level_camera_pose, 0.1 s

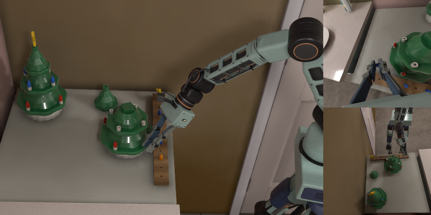R 32 1132 1056, -54 80 -26, -44 0 90, 12. Camera 1269, 4 67 74, 100 -6 0
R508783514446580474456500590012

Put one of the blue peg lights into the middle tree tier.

R500777520448580470450500587000
